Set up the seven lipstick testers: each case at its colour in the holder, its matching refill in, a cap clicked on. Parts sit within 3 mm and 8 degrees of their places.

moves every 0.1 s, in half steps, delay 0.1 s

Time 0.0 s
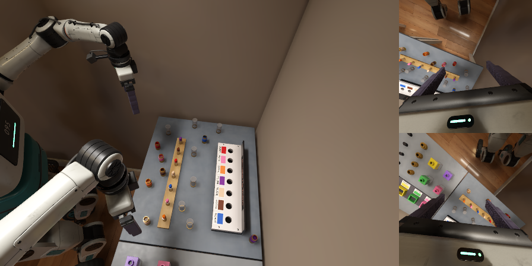C551 R460654302500600500458500591128e417586240 L441651408500600500458500591128e375601440

hold
L503486499501500496500
L506462495504500493500
L511430491506500487500
L516406488508500481500
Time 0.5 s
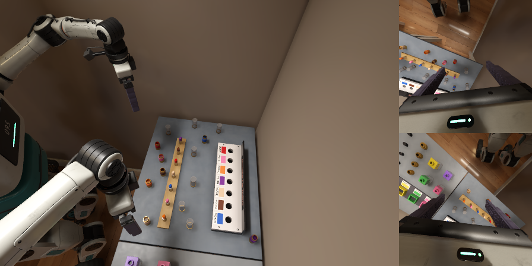C551 R460654302500600500458500591128e417586240 L442645407504600502458500591128e375599439

L517392486508500480500
L517388486510500480500e487442460
L519390487511500478500e486442456
L519390487511500478500e487448454
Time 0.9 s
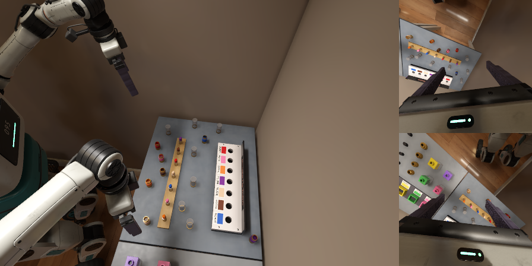C551 R460654302500600500458500591128e417586240 L445622404519598509458500591128e373588432

L519388487509500478500e489452448
L519388487509500478500e488454444
L517392486511500478500
L517398486511500478500
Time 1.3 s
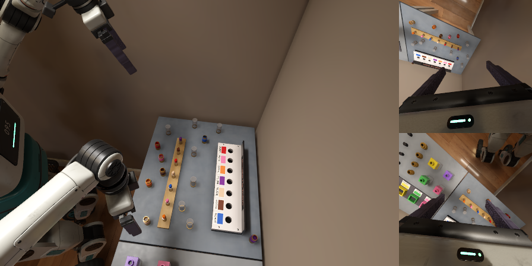C551 R460654302500600500458500591128e417586240 L449597401535592516458501591128e370577421

L514416490507500483500
L511440493506500487500
L508466496
hold
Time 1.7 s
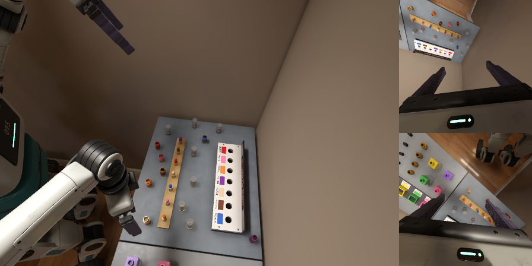C551 R460654302500600500458500591128e417586240 L452581399545587520458500591128e369571408

L502498501501500498500
hold
hold
hold
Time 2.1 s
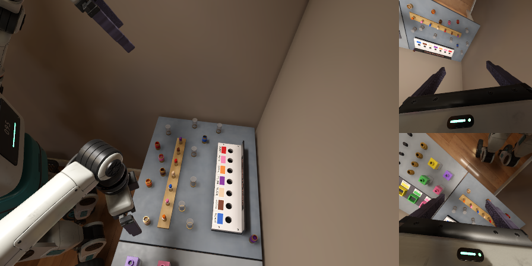C551 R460654302500600500458500591128e417586240 L452580399546586521458500591128e369571407

hold
R501500496 L499502502
R503498490501502498500
R503496482501504498500 L500500500
R504496474501506498500
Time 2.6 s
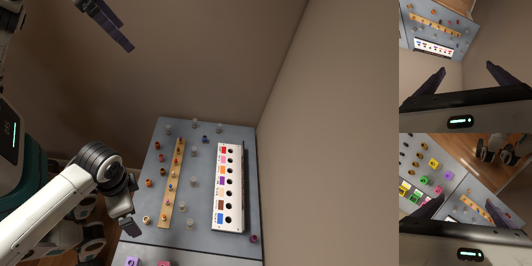C551 R460654301501600500459500591128e417586239 L452580399546586521458500591128e369571407

R506496468503508499500e482508476
R505496464503508497500e479510473
R504496461503510497500e478516468
R503498457503510497500e477522466
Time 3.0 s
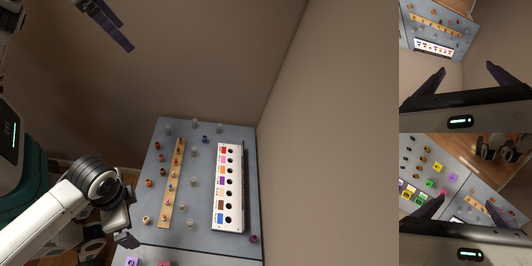C551 R461653294503600502464499593128e413588234 L452580399546586521458500591128e369571407

R504502455505510497500e476528463
R499506456507510498500e476534463
R499508458506510500500e478538464
R497512461506510500500e482546465
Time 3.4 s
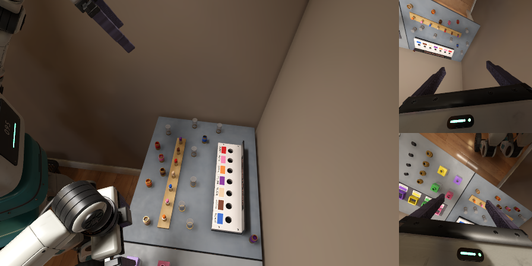C551 R461654284505600507472495596128e408595226 L452580399546587521458500591128e369571407

R496518467508508500500e483552466
R493522477510506501500e485558468
R492526485510504501500e491564474
R493530496510500501500e498568480
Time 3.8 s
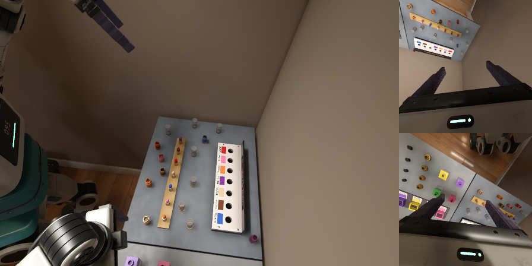C551 R460658278505599514477487597128e404607218 L452580399546586521458500591128e369571407

R493532508510496501500e504572487
R493530521510494501500e514570496
R496528534511490499500e522570505
R496526545509486499500e529568513 Le500500500
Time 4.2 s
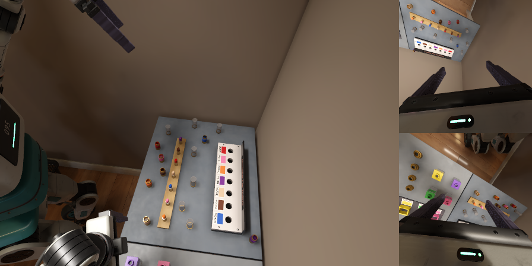C551 R459664281504597523474479594128e406623215 L452580399546586521458500591128e369571407

R497522558509484499500e537566522
R498514575509482497500e551564537
R499510590509484499500e562556551
R501506605511492504500e566550563
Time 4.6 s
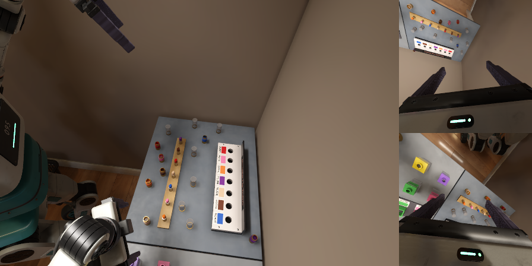C551 R458669295503595530463473589128e414638220 L452580399546587521458500591128e369571407

R500502621513502510500e572540577
R494498632512508516500e575530590
R489492635507508517500e572512598
R479488634504506514500e563496599
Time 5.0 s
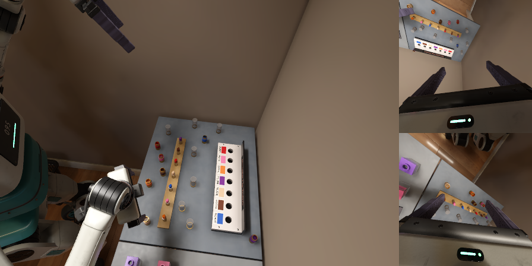C551 R458669322495593537467463587128e430647238 L452580399546586521458500591128e369571407

R470484629499506510500e556488603
R466480621494506506500e549474605
R462480614489506501500e541456605
R459480605489506496500e530452606
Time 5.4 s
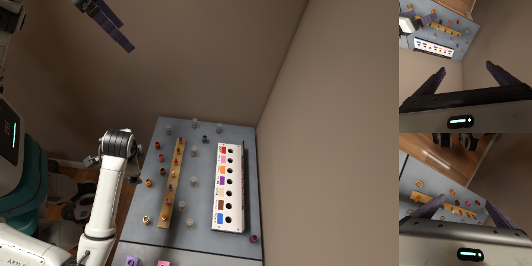C551 R452666346490593535472464589128e443643261 L452580399546586521458500591128e369571407

R458480594488508492500e519448600
R459484584487508488500e511440593
R462486574486510483500e500434586
R466488563487510481500e492436586
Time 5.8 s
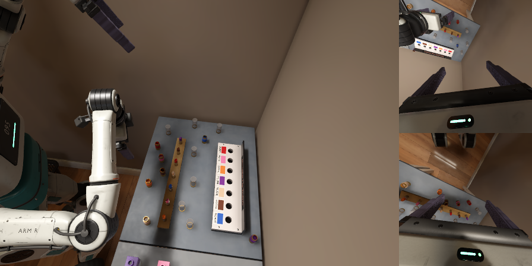C551 R442662369499597523476477594128e448631284 L452580399546587521458500591128e369571407

R469488553488510479500e486442579
R473490546488510477500e481442569
R479492540490512478500e477446562
R485492533492512479500e473446552
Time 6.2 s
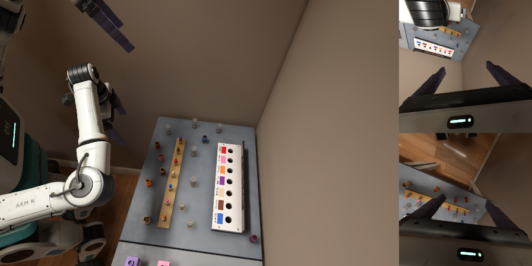C551 R436659381516598512482491598128e445617302 L452580399546586521458500591128e369571407

R489492528494510477500e473454546
R491492522496508480500e473460540
R494494519497508482500e475466534
R497494516498508485500e479474527
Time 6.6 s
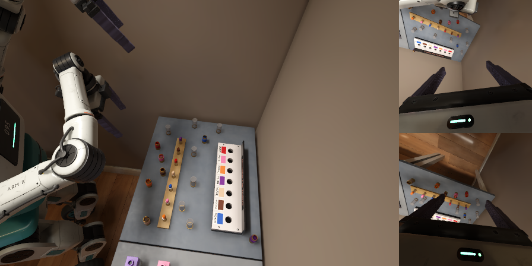C551 R433658387532594506489498599128e439607313 L452580399546587521458500591128e369571407

R497494510498506487500e483480522
R498496508499504489500e485482514
R500498506500502494500
hold
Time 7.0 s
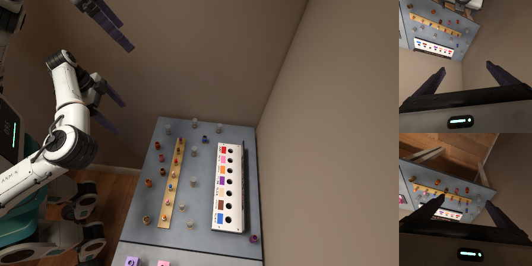C551 R433657389541591503493500600128e435602318 L452580399546587521458500591128e369571407

R500498500501500498500
hold
R500500500
hold
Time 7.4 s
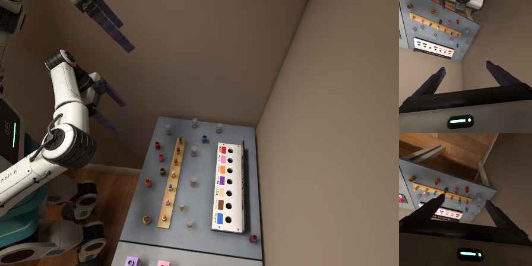C551 R433656389542590503493500600128e434601318 L452580399546586521458500591128e369571407

B502500499
B512500494
B526500487
B540499480
B551499474
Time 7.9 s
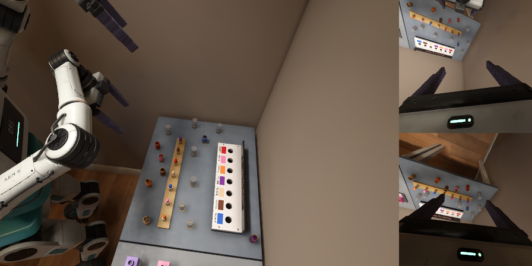C551 R438656389543590502495500600128e439601319 L457579399547586520460500592128e375571409

R502502499 L504502499 B556499471
B556498471
B552498474
B543499478
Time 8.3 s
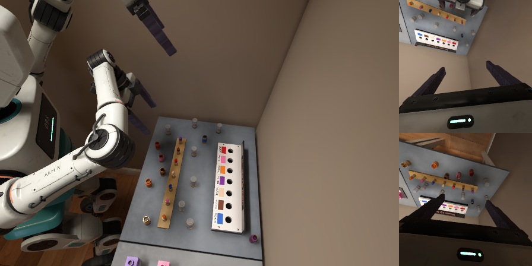C551 R461657390542591499502500600128e459601319 L482580398547587516467500594128e403571414

B530500484
L494498501 B515500492
hold
L494496499
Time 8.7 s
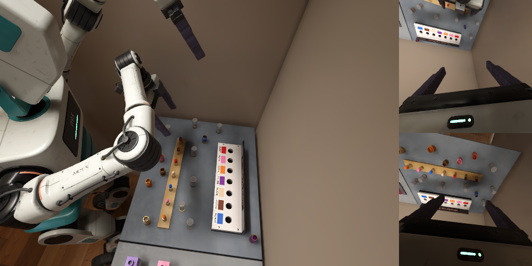C551 R481657388542591497508500600128e471601318 L502580395548587514472500596128e420571416

hold
hold
hold
hold
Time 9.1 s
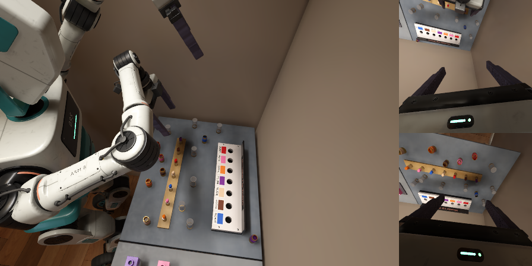C551 R480657388542591497508500600128e471601318 L500580395548586514472500596128e419571416

R498502500500500500477
R497514495500498500500e499492494
R493530491500498500460e500488488
R488554486500496500460e506504487
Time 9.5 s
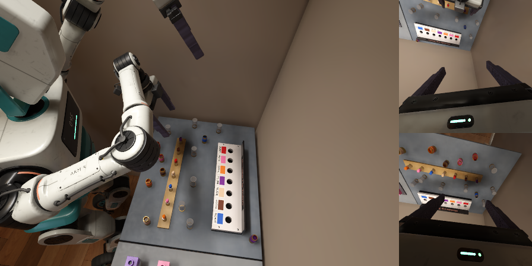C551 R480659388543590497507500600128e471601318 L501580395548586514472500596128e419571416

R483576481500494500460
R479586477500492502460
R480588475500492502460
R480590475500492500460
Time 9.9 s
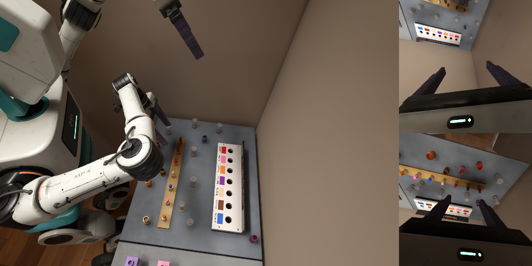C551 R476673384542591499503500600088e473605315 L501580395548587514472500596128e420571416

R479588477500492500460
R481580479500494500466
R484568483500494500500
R492548489
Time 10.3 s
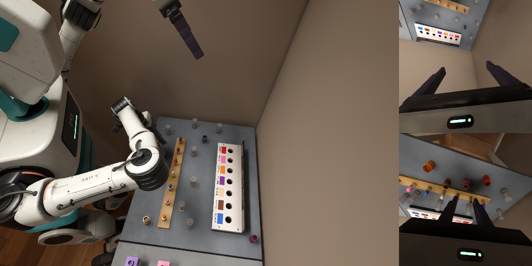C551 R472694378543590501497500600048e476613313 L501580395548586514472500596128e420571416

R497530495
R498514498
R498504500
hold
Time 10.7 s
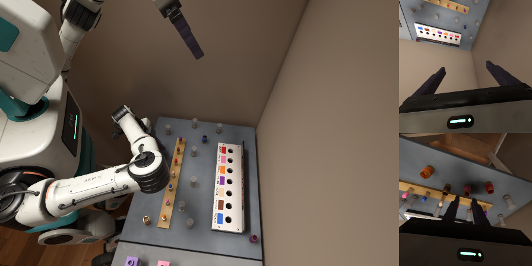C551 R471700377543590502496500600038e477617313 L501580395548586514472500596128e420571416

hold
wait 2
R498522502
R495542503500498502500
R495544503
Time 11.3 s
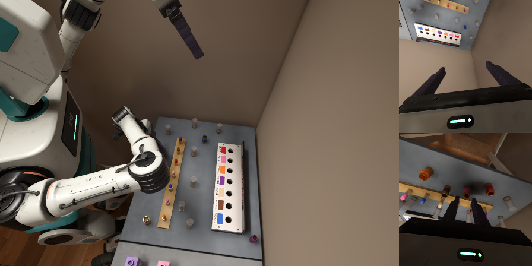C551 R470703377542591502496500600038e477618314 L501580395548586514472500596128e420571416

R500536502500500500500
R500520500
R500506500
R500500500
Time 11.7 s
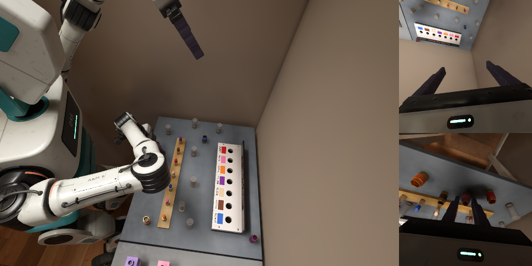C551 R470709378542591502496500600038e477623315 L501580395548586514472500596128e420571416

R500500500500500500462
hold
hold
hold
hold
